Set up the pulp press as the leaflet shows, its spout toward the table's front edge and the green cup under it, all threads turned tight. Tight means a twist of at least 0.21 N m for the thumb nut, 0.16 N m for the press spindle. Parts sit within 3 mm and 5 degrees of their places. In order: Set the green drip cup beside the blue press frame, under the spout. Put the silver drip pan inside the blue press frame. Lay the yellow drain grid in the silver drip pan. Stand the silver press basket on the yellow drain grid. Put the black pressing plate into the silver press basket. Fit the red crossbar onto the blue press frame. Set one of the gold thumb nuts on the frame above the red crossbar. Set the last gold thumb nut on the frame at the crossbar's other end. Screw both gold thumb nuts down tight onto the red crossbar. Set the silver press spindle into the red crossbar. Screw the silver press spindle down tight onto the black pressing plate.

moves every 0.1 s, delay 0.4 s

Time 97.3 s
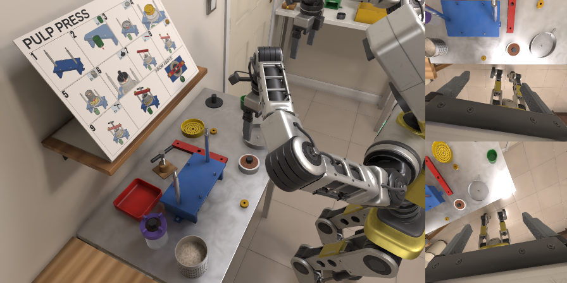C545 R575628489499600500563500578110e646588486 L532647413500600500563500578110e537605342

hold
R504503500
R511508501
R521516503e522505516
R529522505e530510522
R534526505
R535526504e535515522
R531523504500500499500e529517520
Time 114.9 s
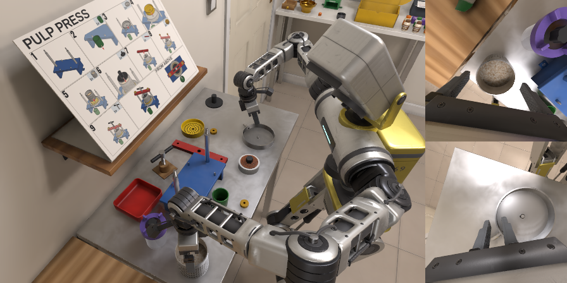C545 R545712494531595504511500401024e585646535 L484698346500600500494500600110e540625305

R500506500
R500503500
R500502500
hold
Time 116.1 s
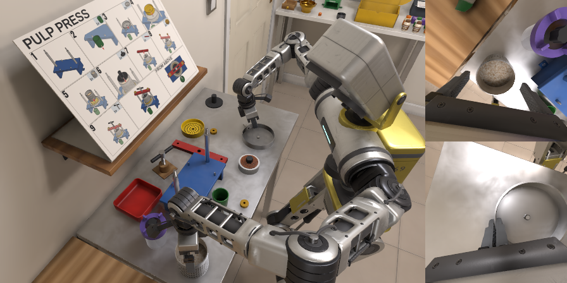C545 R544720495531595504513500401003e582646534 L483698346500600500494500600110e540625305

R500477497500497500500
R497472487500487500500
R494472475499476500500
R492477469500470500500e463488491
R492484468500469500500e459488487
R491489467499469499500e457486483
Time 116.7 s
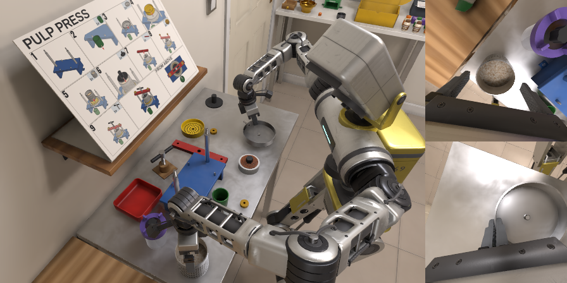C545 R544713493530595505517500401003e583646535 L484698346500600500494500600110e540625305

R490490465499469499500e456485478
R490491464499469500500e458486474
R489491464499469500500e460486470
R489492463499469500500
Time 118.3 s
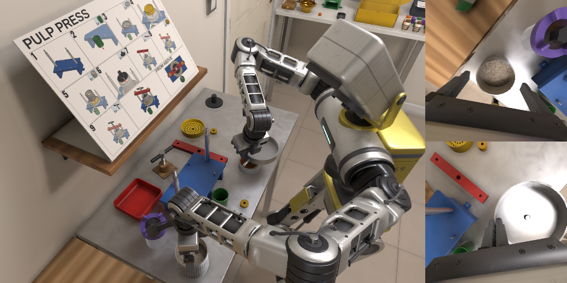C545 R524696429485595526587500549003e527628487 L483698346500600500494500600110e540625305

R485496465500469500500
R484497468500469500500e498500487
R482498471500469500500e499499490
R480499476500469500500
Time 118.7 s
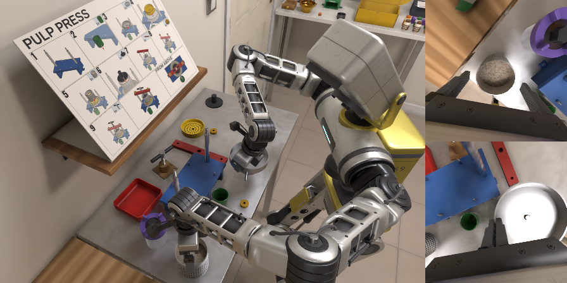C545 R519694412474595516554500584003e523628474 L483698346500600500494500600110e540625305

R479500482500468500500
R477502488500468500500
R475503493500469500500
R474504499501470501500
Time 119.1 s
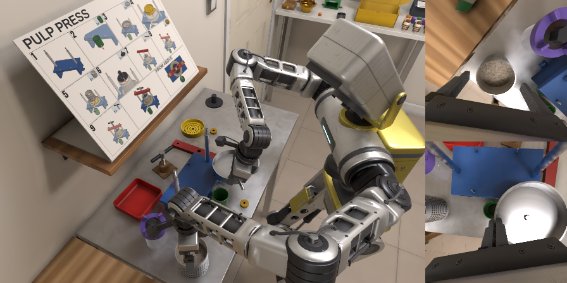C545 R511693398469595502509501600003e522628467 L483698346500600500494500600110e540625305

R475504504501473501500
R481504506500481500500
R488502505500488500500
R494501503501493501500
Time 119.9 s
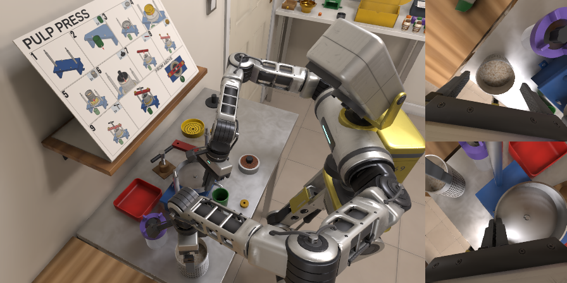C545 R493696395476595480439501579003e522636476 L483698346500600500494500600110e540625305

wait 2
R500500500
R500501500501499501500
R500502500502499501500
R500502500
R499503500501500501500
R500504500
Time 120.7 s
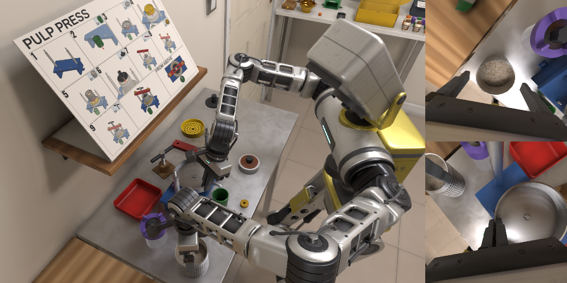C545 R492696395475595481438500579003e522636476 L483698346500600500494500600110e540625305

R500505500
R500505501
R500505501
R500504500
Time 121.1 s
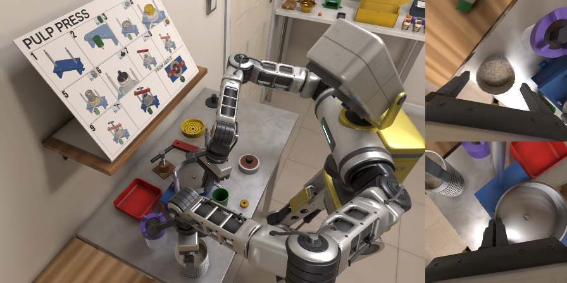C545 R492698395475595482438498578003e521636475 L483698346500600500494500600110e540625305

R500504500
R500505500
R500504500
R500499500
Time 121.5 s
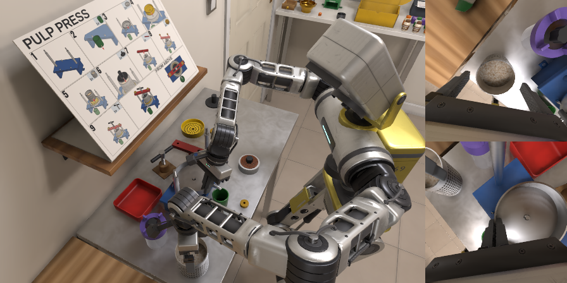C545 R492700395475595482438498578003e521637475 L483698346500600500494500600110e540625305

hold
hold
hold
hold
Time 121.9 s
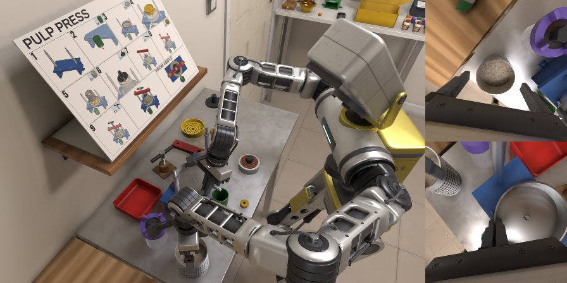C545 R492701395474595482438498578003e521638475 L484698346500600500494500600110e540625305

hold
R500500500500500500513
hold
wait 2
R500498500
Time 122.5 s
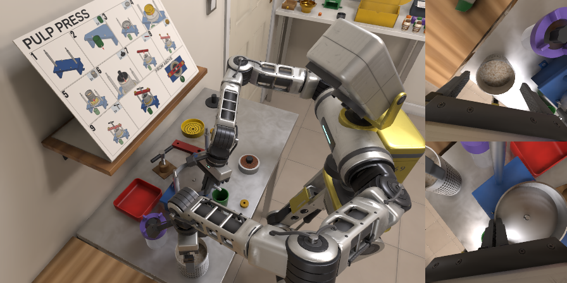C545 R492701395475595482438498578006e521638475 L483698346500600500494500600110e540625305

R500488500
R499478503500501500500
R493471512501506499500
R485470523501511498500
R477478535501517498500
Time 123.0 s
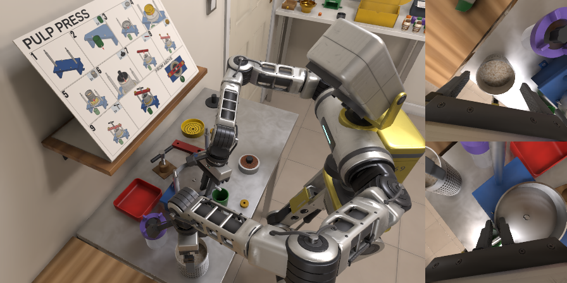C545 R492700395475595482438498578016e521638475 L483698346500600500494500600110e540625305

R472488544500522499540
R471493548500525501540
R473497549500526503540
R480504551499526505540
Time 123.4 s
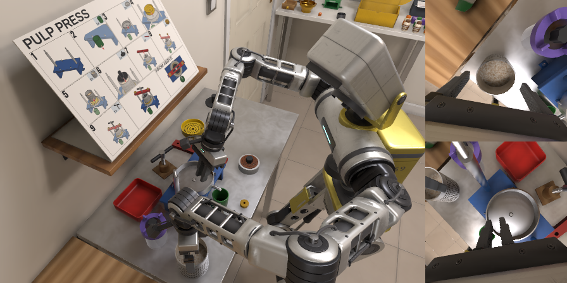C545 R488688402474596486447498585016e523632478 L484698346500600500494500600110e540625305

R487511553499525506536
R494518552500524506500
R500523551500522503500e515508528
R505526549500519498500e515507525
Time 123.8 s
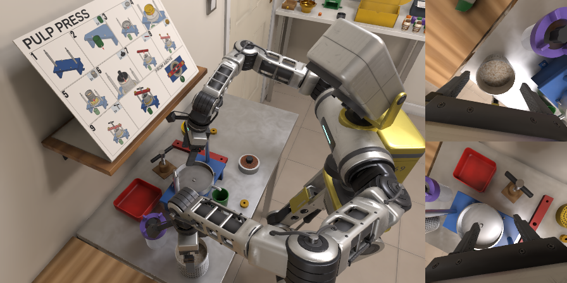C545 R476686424469595496483498599088e526631488 L483698346500600500494500600110e540625305

R508527548499518494500
R508527548497517491500
R507525549495517489500
R505521550494517487500
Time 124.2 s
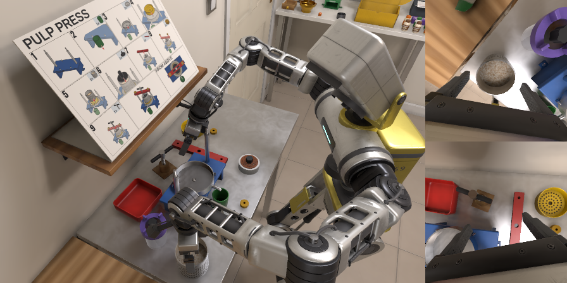C545 R474694447464593508519499598110e532634501 L483698346500600500494500600110e540625305

R503517550493517487500
R500514547493516489500
R499511540494514491500
R499507528495510494500
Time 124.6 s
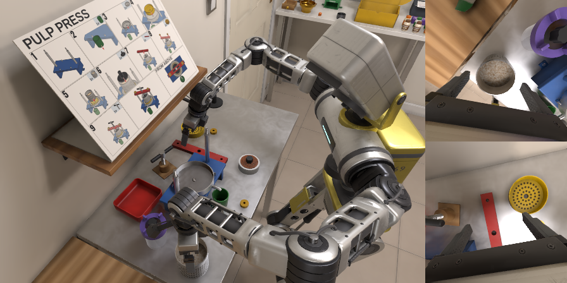C545 R477706469480598510544500590110e539639511 L484698346500600500494500600110e540625305

R500504516497506496500
R500502507
R499501503
R499500501500500500500
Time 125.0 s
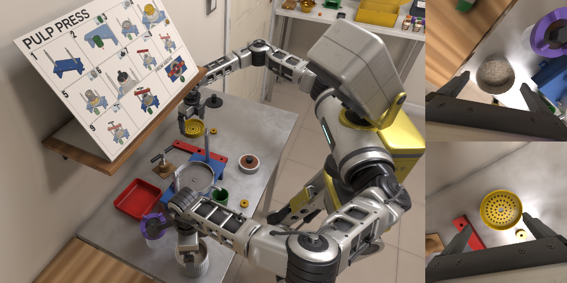C545 R477711488498600502563500577110e543644515 L483698346500600500494500600110e540625305

hold
hold
R499509501
R499517502
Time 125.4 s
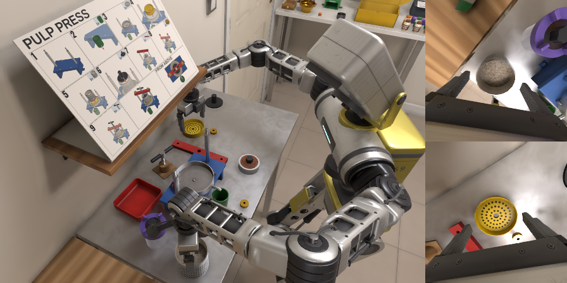C545 R477712491500600500566500575110e544645516 L483698346500600500494500600110e540625305

R499517502
R500513501
R500507500
R500503500
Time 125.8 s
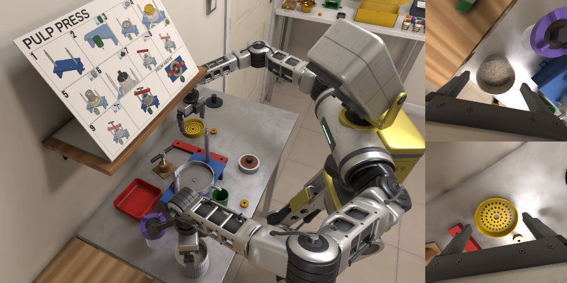C545 R477715491500600500566500575110e543645515 L484698346500600500494500600110e540625305

R500501500
hold
R500500500500500501484
hold
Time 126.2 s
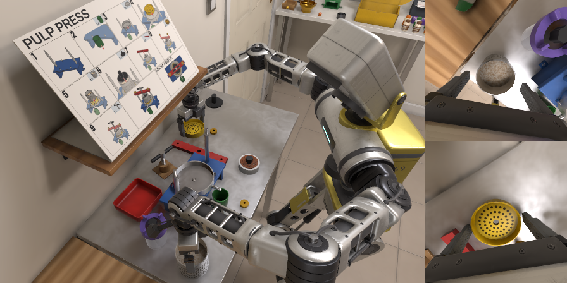C545 R477720492500600500566500575110e543648515 L483698346500600500494500600110e540625305

R500500500
hold
hold
R500500500500500500493
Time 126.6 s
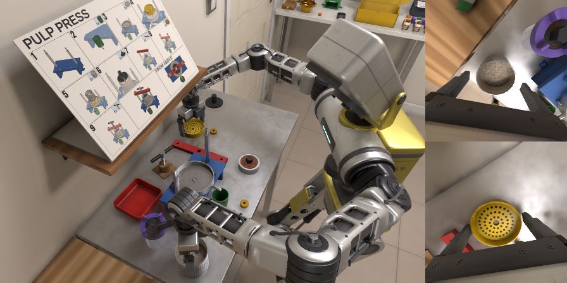C545 R477720492500600500566500575099e543648515 L483698346500600500494500600110e540625305

R500500500500500500504
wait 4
R500489499
R503478497e502488502 Le500500500
R513473486
R523473474500499500500
R529478466500498500500
R533485462500498499500
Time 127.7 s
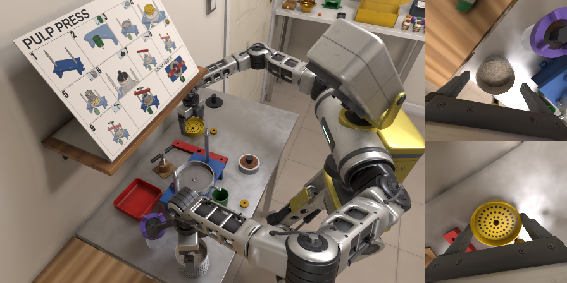C545 R477717491499600500566500575099e543647515 L483699346500600500494500600110e540625305

R534488460500498499500
R534488460500498500500
R533488459500498500500
R530488457499498499500e490489490
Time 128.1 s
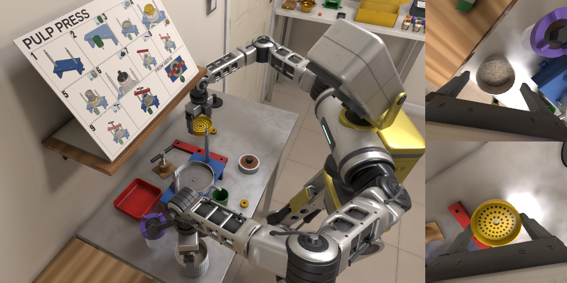C545 R487706479499600500564500576099e547642519 L484698346500600500494500600110e540625305

R527487456499498499500e485489485
R525487455e482489481
R520487453500499500500e477490474
R513487451e474489467
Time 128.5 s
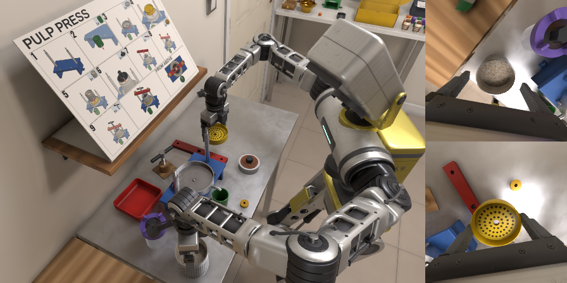C545 R502701461499600500562500578099e547639518 L484698346500600500494500600110e540625305

R504487449
R494487450500501500500
R482489453499502500500
R472491458499502500500
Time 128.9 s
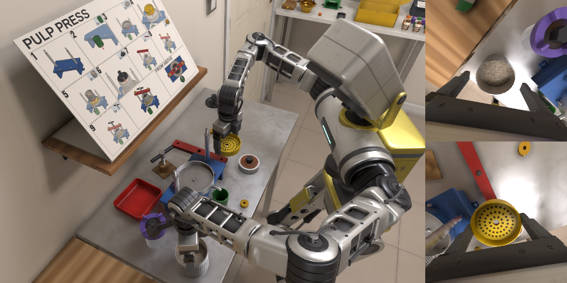C545 R512695441499600501561500579099e539634510 L484698346500600500494500600110e540625305

R462496467499502500500
R455502477500503501500
R455509486500503501500
R460514492500502501500
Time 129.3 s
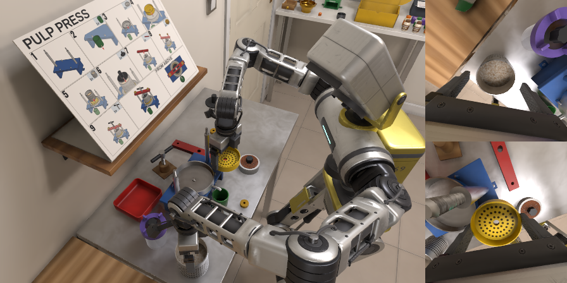C545 R507690419500600500562500578099e528630491 L484698346500600500494500600110e540625305

R472513496
R484510499500501501500
R492506501
R496503501
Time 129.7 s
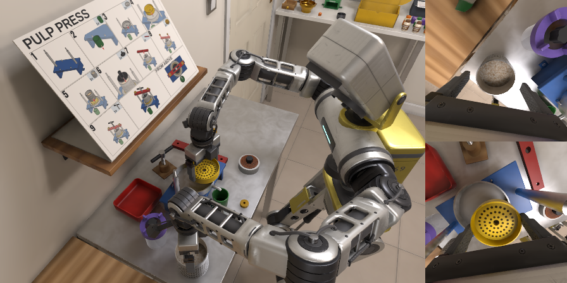C545 R489692410500600501565500576099e522633475 L483698346500600500494500600110e540625305

hold
hold
hold
hold
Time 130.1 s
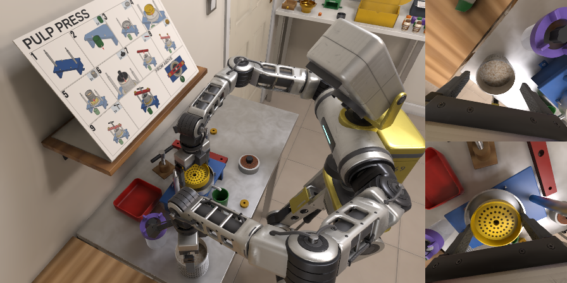C545 R483695409499600501566500575099e521636470 L483698346500600500494500600110e540625305

hold
R500501500499500500500
R500503500
R499504500499500499500
R499505500
R500505499
R501505499
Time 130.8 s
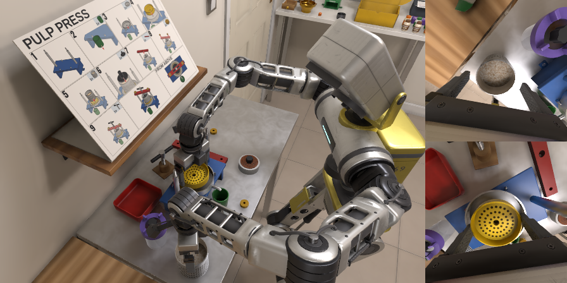C545 R483696409499600500566501575099e521636470 L483698346500600500494500600110e540625305

R501506500
R500506500
R499505500
R500505500
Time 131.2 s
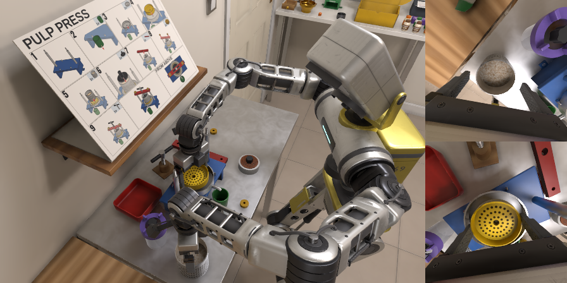C545 R482698409500600499566501575099e521638470 L483698346500600500494500600110e540625305

R500505500
R500500500
hold
hold
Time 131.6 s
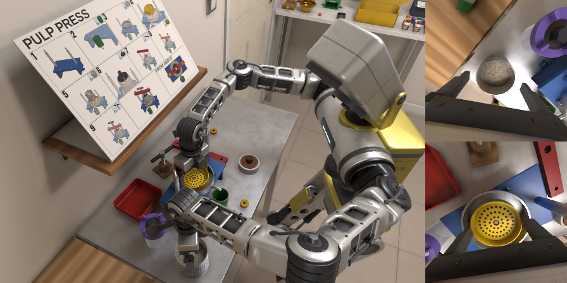C545 R482700409500600499566501575099e520639470 L483698346500600500494500600110e540625305

hold
hold
hold
R500500501500500500510
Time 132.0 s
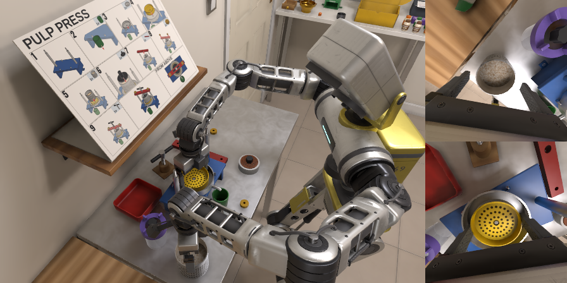C545 R482700409500600499566501575099e520639470 L484698346500600500494500600110e540625305

R500500501500500500506
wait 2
L500501500
R500495500 L500507500
R500489500 L501514500
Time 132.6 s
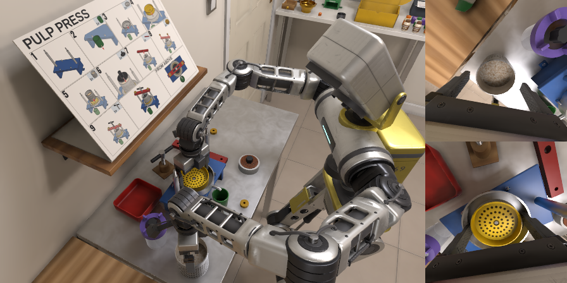C545 R482700409500600499566501575105e520639470 L483698346500600500494500600110e540625305

R500487499 L501518500
R500489499 L501518500
R500493500 L500514500
L500509500
L500504500
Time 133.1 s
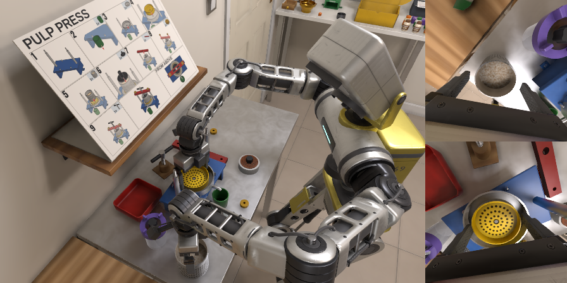C545 R482698409500600499566501575105e521638470 L484701346500600500494500600110e539626305

L500502500
hold
hold
L500500500500500500475
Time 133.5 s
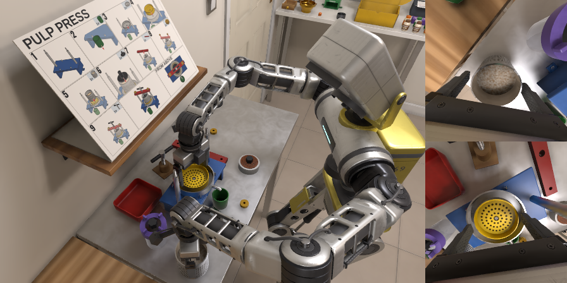C545 R482695409500600499566501575105e521636470 L484708346500600500494500600110e538629305

hold
hold
hold
hold
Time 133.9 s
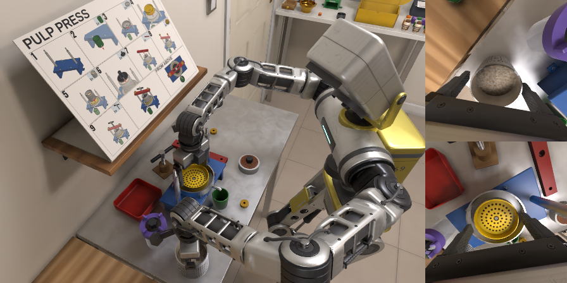C545 R482695409500600499566501575105e521636470 L484708346500600500494500600110e538630305

hold
R509499504502501502496 L500489501500500500490
R520497510504502504484 L501476504
R531495518505502506500 L503463515e503481505
R538495526506503507482 L506458527e500477511
R539497533507504507500 L508461537e496479517
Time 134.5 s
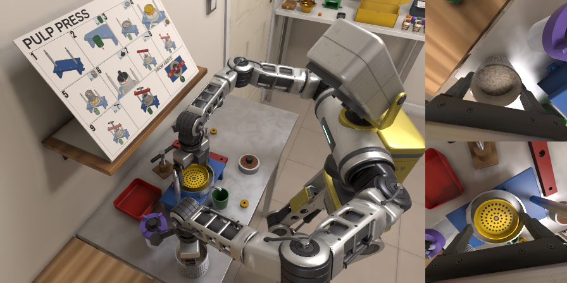C545 R482695409500600499566501575105e521636470 L484708346500600500494500600092e538630305

R536498538506504506480 L509467543e494481521
R530500543505504503500 L509472546e492483525
R524502548503504501500 L508475549e491485529
R516505551501505500500 L506480551e489489534
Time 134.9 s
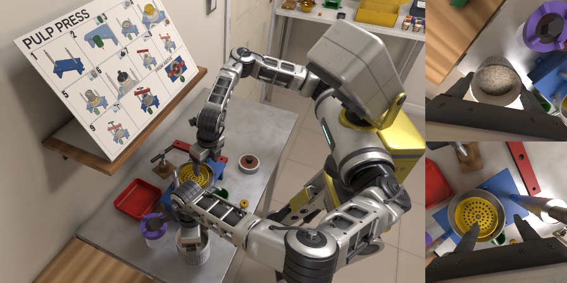C545 R495693416491599507569501573071e524631480 L485695352500600500493500600092e539623307

R510506552500505500500 L502485552e488492538
R505506551500505499500 L496491553e486497543
R502507551499506498500 L491496552e486503547
R498507551498506498500 L487502547e488508546
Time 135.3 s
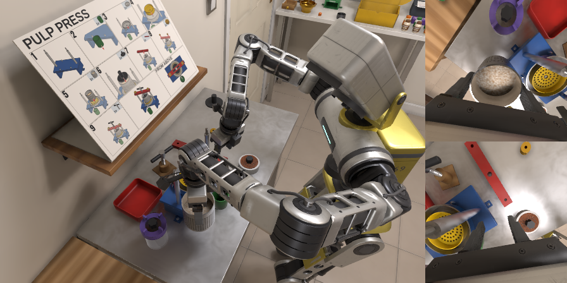C545 R508693435485598514573501568051e531628497 L489682372500600500494500600092e535615318

R496507551498506498500 L485506540e491511542
R494507551498506498500 L489506526
R493507551498506498500 L494504513
R493507550498506498500 L497501505
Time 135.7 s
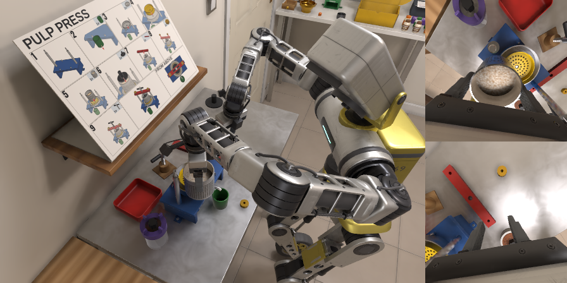C545 R511696458488598514578501562051e546632516 L488678396501600500493500600092e529614338

R493508550497506498500 L498500502
R493508550497507498500
R493508550497507498500
R493507550498506498500
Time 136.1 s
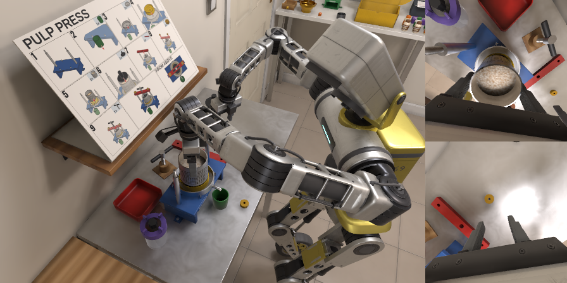C545 R508699481492599511584501555051e562638527 L483681408500600500493500600092e527618351

R493507550498506499500 L500499500
R492508549497506499500
R492508549497506499500e500499499
R492507546497506499500
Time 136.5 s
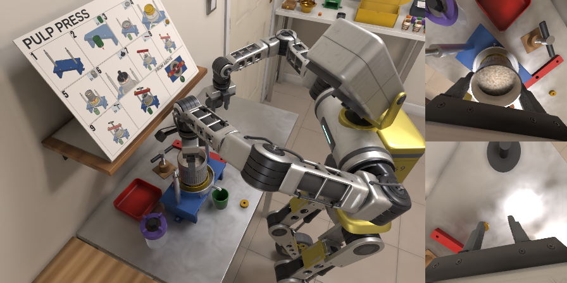C545 R505703503496600507589500546051e572642532 L483681409500600500494500600092e526619352

R493505540498505499500
R496504528499503499500
R497502515500502500500
R499501507
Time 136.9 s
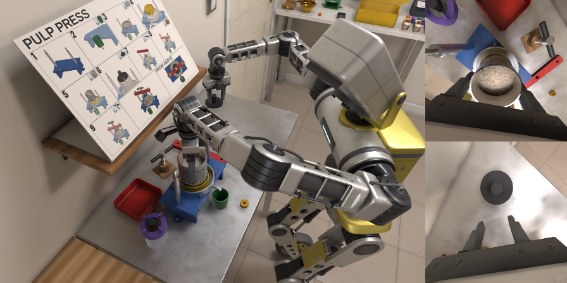C545 R502706525499600502593500537051e574643532 L483681409500600500494500600092e526619352

R500500503
R500500501500500500500
hold
hold
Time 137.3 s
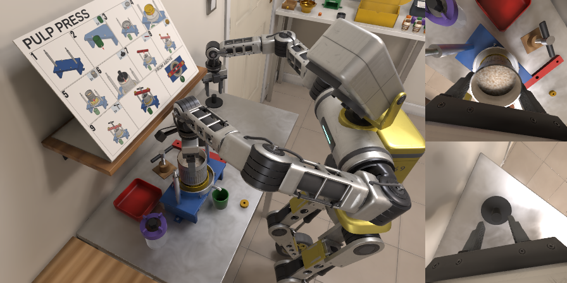C545 R500708538500600500595500532051e571643532 L483681409500600500494500600092e526619352

hold
L501500499
L502503499
L501504499
